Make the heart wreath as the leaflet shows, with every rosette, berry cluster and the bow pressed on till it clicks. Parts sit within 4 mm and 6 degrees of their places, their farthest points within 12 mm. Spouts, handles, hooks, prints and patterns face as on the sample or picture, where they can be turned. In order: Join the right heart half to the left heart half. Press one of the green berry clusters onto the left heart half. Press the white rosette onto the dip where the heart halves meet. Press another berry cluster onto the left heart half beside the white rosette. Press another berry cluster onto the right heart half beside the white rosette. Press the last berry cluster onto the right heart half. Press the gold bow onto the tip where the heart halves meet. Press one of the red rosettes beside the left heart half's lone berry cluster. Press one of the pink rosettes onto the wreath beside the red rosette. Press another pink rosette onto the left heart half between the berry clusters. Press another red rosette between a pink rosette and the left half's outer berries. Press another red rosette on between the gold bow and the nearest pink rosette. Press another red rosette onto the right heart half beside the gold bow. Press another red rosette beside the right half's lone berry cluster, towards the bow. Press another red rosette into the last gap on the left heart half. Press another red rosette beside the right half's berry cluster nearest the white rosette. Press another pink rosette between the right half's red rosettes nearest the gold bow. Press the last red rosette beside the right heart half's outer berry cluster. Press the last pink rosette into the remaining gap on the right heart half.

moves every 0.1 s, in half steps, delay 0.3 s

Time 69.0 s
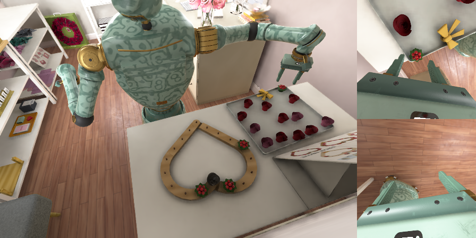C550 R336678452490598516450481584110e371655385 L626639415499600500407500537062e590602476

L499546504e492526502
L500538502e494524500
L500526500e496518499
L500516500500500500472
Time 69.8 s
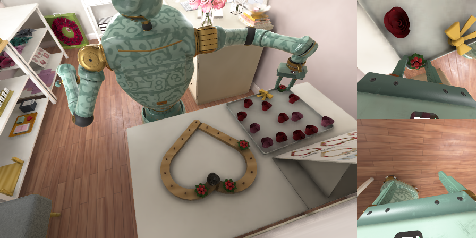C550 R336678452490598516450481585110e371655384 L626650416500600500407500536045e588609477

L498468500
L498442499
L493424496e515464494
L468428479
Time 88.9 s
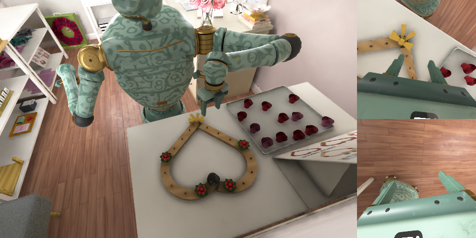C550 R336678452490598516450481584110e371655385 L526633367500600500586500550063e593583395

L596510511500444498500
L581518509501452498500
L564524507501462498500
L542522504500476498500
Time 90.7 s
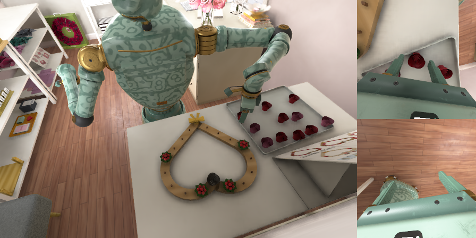C550 R336678452490598516450481584110e371655385 L563648371501600500529500596063e604591430

hold
hold
hold
L500488502
L499474502
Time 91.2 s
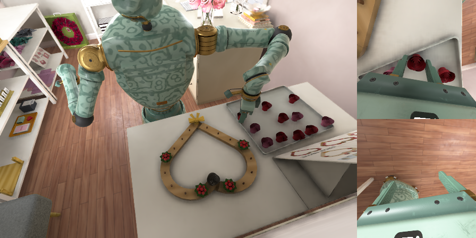C550 R336678452490598516450481585110e371655385 L563650371500600501529500596046e604591430

L498454500
L497436495
L486428477500498500500
L473434457500496500500
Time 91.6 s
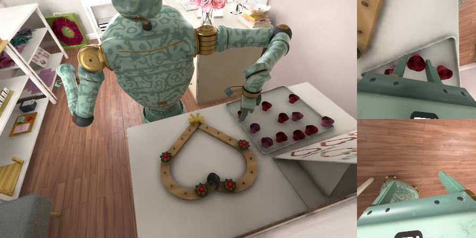C550 R336678452490598516450481584110e371655385 L563648371500600500529500596046e604590431

L458460438500494498500
L448486424500494498500e477478399
L445498419500496500500e472480402
L448502422498496500500
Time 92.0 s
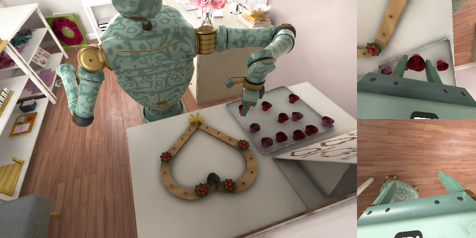C550 R336678452490598516450481585110e371655385 L559632364500600500527500596046e603587424

L455506433498496500500
L465512449
L481516472498498500500
L494518491
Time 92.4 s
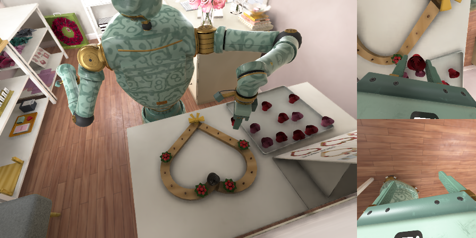C550 R336678452490598516450481584110e372655385 L547632347500600501523499597046e597583402

L500512500
hold
hold
hold
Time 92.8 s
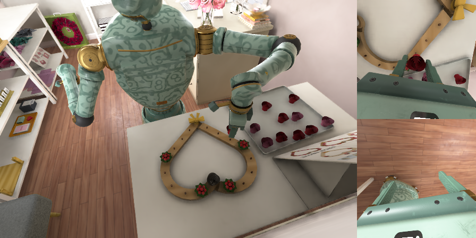C550 R336678452490598516450481584110e372655385 L543634342500600500522500598046e593584394

hold
L504510499
L508520498
L508526498
L504528499
L500528500
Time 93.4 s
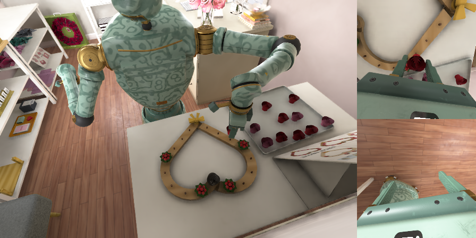C550 R336678452490598516450481585110e371655385 L543636342500600500522500598046e593585394

L500524502
L500520502
L500518500
L500518500
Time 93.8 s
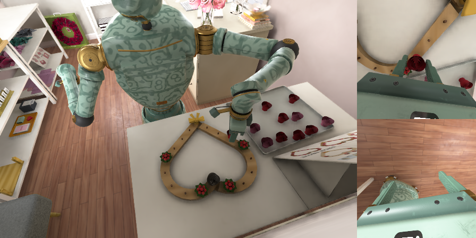C550 R336678452490598516450481584110e372655385 L544642341500600500522500598046e593588395

L500518502
L500518502
L500514502
hold
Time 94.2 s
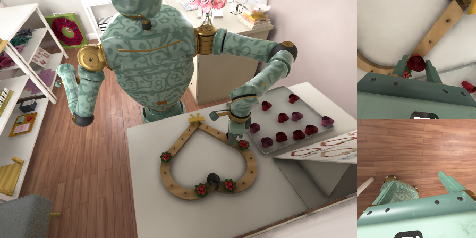C550 R336678452490598516450481585110e372655385 L544646341500600500522500598046e593590395

L498514500
hold
hold
L500506500500502500513
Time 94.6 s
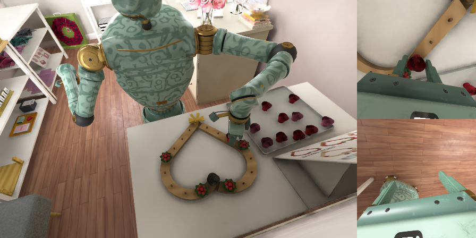C550 R336678452490598516450481584110e372655385 L545648341500600500522500598046e594591395

L500500500500502500517
L500494500
L499492502
L500486502
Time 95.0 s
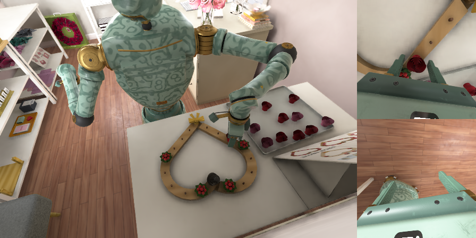C550 R336678452490598516450481584110e372655385 L544649341500600500523500597063e593591395

L500474500
L502454501500498500500
L512438505
L542446519
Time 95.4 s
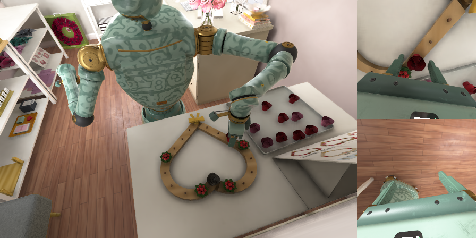C550 R336678452490598516450481585110e371655385 L544647341500600500523500597063e594591395

L571466530500498502500
L585488537
L585504537502498500500
L572518532
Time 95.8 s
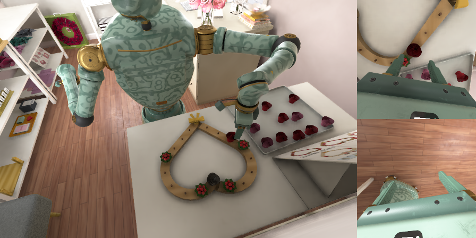C550 R336678452490598516450481584110e371655385 L551635344500600500522500598063e595585399

L556524525
L537522518
L521514509500498500500
L509506504
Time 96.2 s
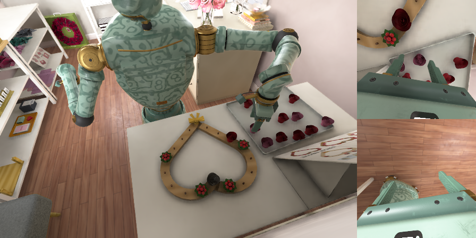C550 R336678452490598516450481585110e371655385 L568637351500600500521500598063e601587414

hold
hold
hold
hold
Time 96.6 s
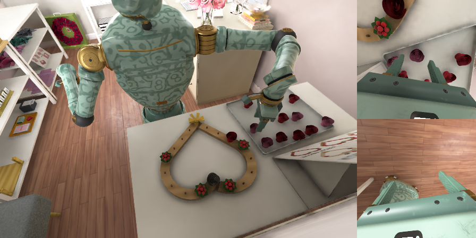C550 R336678452490598516450481585110e371655385 L572639353500600500520500598063e602589419

hold
L497520503
L495542503
L499546502
L500538500
L500526500
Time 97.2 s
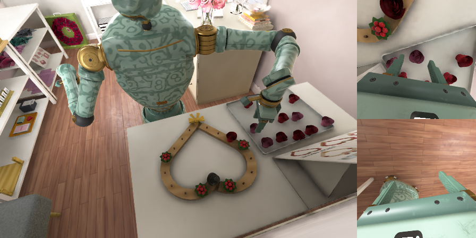C550 R336678452490598516450481585110e372655385 L572641353500600500520500598063e602589419

L500516500498500499472
hold
L499498502500500500500
hold
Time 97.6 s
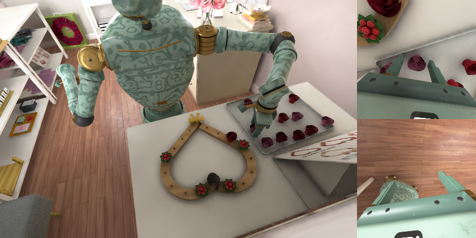C550 R336678452490598516450481584110e372655385 L572650353500600500520500598063e602592419

L500498500
hold
hold
hold
hold
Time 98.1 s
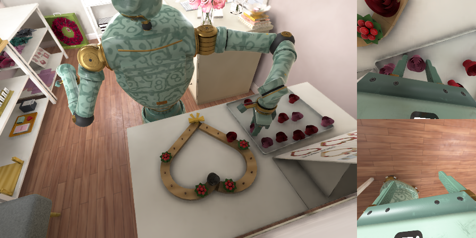C550 R336678452490598516450481584110e371655385 L572650353500600500520500598046e602592419

L500486500
L500470500
L498448500
L492430500
L467428498500498500500
L437440495e491468463
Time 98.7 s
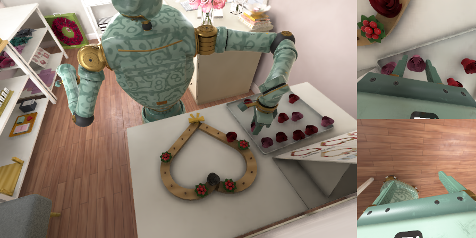C550 R336678452490598516450481584110e372655385 L572647353500600500520500598046e602591419

L414466493502498500500
L401488492502496500500
L397500491500496500500
L399500490
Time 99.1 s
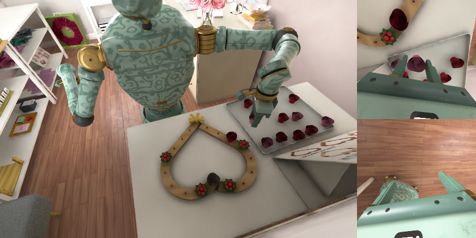C550 R336678452490598516450481585110e372655385 L564633353500600499519501598046e601586415

L412502493499498502500
L429508495
L458516498
L485520499
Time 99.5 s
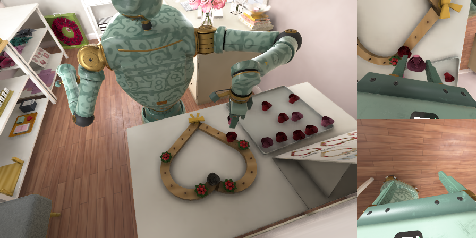C550 R336678452490598516450481584110e372655385 L542632351501600500517500599046e595582399

L498514500
hold
hold
hold
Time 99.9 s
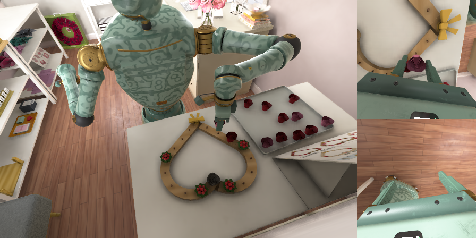C550 R336678452490598516450481584110e372655385 L532635350500600500516500599046e591583392

hold
L506516500
L510534500502498500500
L508540500
L502534500
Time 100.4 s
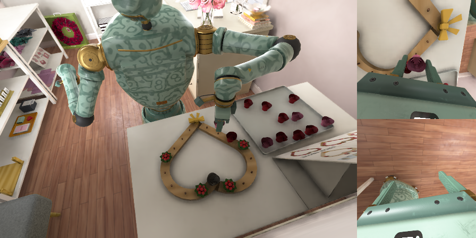C550 R336678452490598516450481585110e372655385 L532635350500600500516500599046e591583392

L500526500
L500520502
L500518502
L499518502
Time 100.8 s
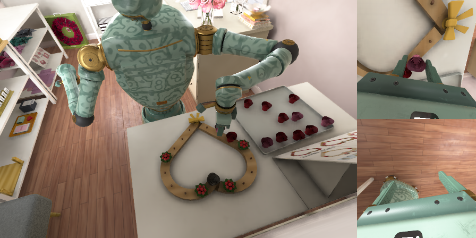C550 R336678452490598516450481584110e372655385 L533643350500600501515499599046e592588392

L498514500
L500512500
hold
hold
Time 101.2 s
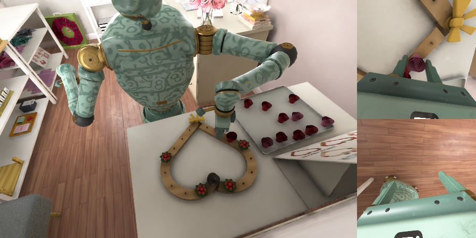C550 R336678452490598516450481585110e372655385 L533647350500600501515499599046e592590392

L500504500500500500513
L500498500500500500517
hold
L500494502
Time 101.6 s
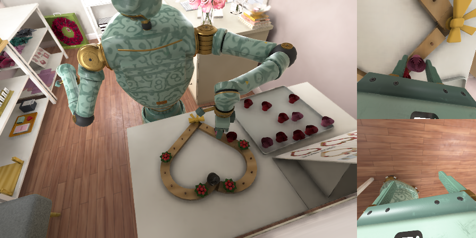C550 R336678452490598516450481584110e372655385 L533648350500600500515500599046e592590392

L500484502
L502470500
L509446496500502500500
L523432492500504500500
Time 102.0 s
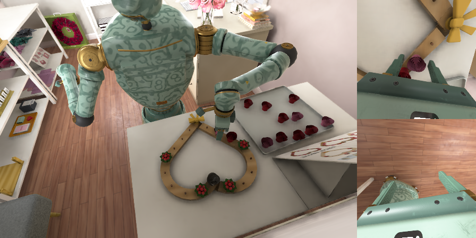C550 R336678452490598516450481585110e372655385 L533647350500600500515500599063e592590392

L554448485500506500500
L586474473500508500500
L601492469500510500500
L603500468500510498500
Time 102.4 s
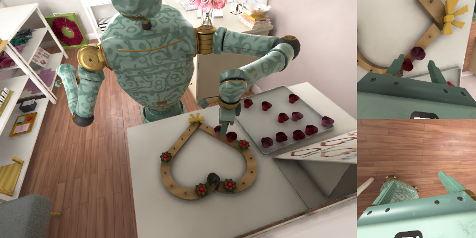C550 R336678452490598516450481585110e372655385 L536637349500600500517500599063e593584394

L603502468500508498500
L601506469500508500500
L588516474500508500500
L571526480500506498500
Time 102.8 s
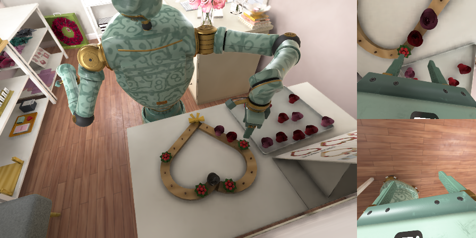C550 R336678452490598516450481584110e372655385 L556633342500600500523500597063e597586402

L548524486
L527518491500502498500
L512510497
hold
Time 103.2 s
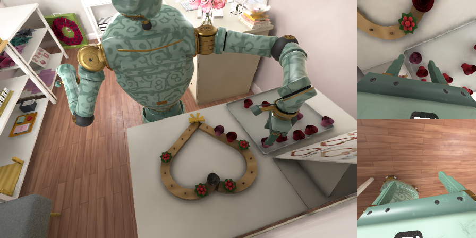C550 R336678452490598516450481584110e372655385 L577637336500600501529499596063e598589404

hold
hold
hold
L498520500498500500500
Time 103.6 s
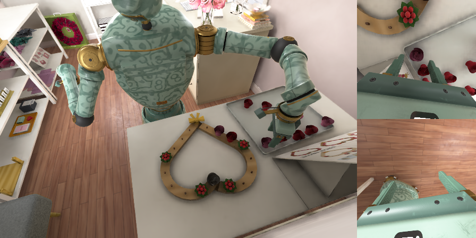C550 R336678452490598516450481585110e372655385 L579639335500600501530499595063e598590404

L496542501
L496546501
L498540500
L498528500
L500514502500502500472
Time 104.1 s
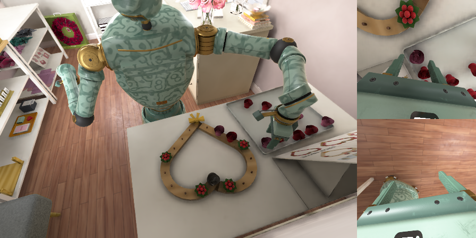C550 R336678452490598516450481584110e372655385 L579644335500600500530500596063e598592405

L500504502
hold
hold
L500488500
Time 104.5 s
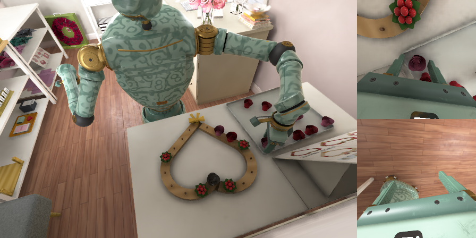C550 R336678452490598516450481584110e372655385 L579650335500600500530500595047e598595405

L500474500
L500450500500498500500
L495430497
L480428478500496500500
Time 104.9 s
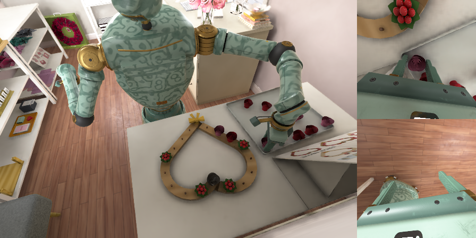C550 R336678452490598516450481584110e372655385 L579650335500600500530500595046e598595405

L465436457500492500500e477464450
L450462438500490500500e464470431
L440486426500490498500
L438498423500490498500
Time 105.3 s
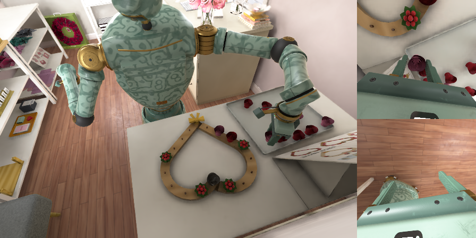C550 R336678452490598516450481585110e372655385 L578638334500600500529500596046e597590402

L438502425498492500500
L447504435498494500500
L459510450498494499500
L476516471
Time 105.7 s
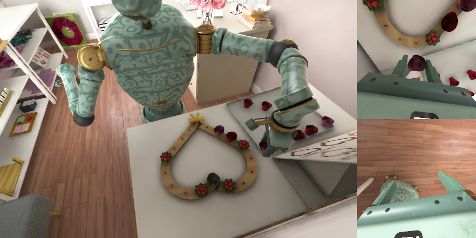C550 R336678452490598516450481584110e372655385 L564631318500600501521499598046e587585386

L491520490
hold
hold
hold
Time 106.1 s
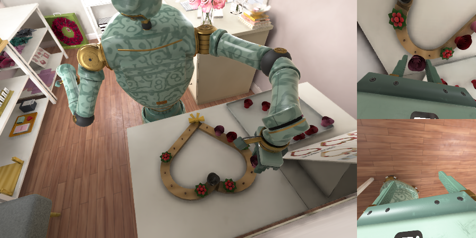C550 R336678452490598516450481584110e372655385 L555633307501600500517500599046e578586376

hold
L500500500
hold
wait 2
L504518501
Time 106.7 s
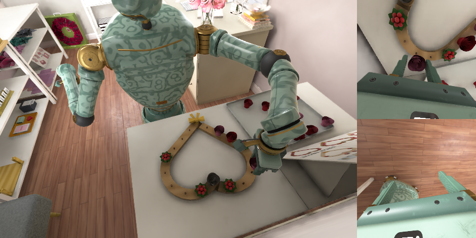C550 R336678452490598516450481584110e372655385 L555635307500600500517500599046e578587376

L506536500500498502500
L506540500
L502534500500500500500
L500526502
L500520502
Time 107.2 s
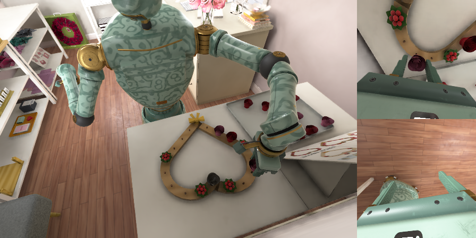C550 R336678452490598516450481584110e372655385 L556639307500600500517500599046e578589376

L500518502
L498518500
L498514500
L500516500
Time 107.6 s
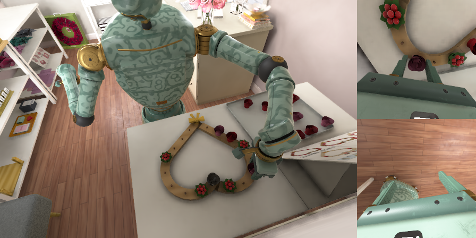C550 R336678452490598516450481584110e372655385 L556646307500600500517500599046e578593376

L500516500
hold
hold
L500506500500500500513
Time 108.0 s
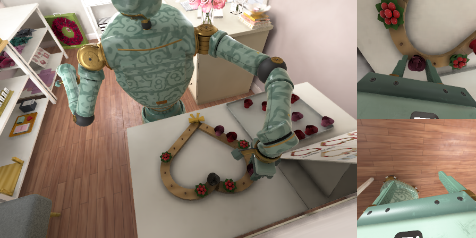C550 R336678452490598516450481585110e372655385 L556647307500600500516500599046e578594376

L500500500500500500517
L500498500
L499492502
L499486502
L500474500500498500500
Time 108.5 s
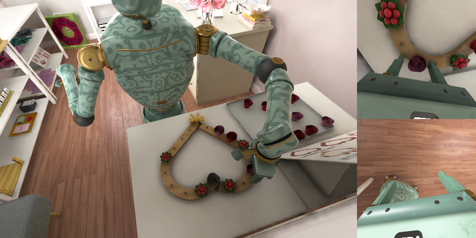C550 R336678452490598516450481584110e372655385 L556648306500600500516500599063e578594376

L503454503500488500500
L509438512500476500500
L530448538500460500500
L550468562500448500500
